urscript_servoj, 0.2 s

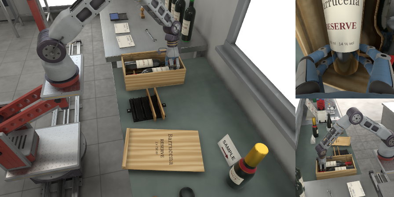R joints -6 48 91 -25 46 -64, 883 -8 61, 1 -30 -95, 2 95 -30, 70, tips 19 -41 146, 18 45 147, -18 46 147, -18 -39 147. Torso joints 443. Base. Camera 537 -917 835, 14 67 -73, 98 -20 1
servoj([-0.1099, 0.8376, 1.5871, -0.4373, 0.7956, -1.1171])
rq_move(113)
set_thumb([0.019, -0.041, 0.146])
set_index([0.018, 0.045, 0.147])
set_middle([-0.018, 0.046, 0.147])
set_ring([-0.018, -0.039, 0.147])
set_torso([0.443])
set_base([0.000, 0.000, 0.0000])

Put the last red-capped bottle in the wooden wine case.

servoj([-0.1005, 0.8446, 1.5828, -0.4166, 0.7870, -1.1452])
rq_move(95)
set_thumb([0.019, -0.047, 0.146])
set_index([0.018, 0.049, 0.147])
set_middle([-0.018, 0.050, 0.147])
set_ring([-0.018, -0.047, 0.147])
set_base([0.000, 0.000, -0.0002])
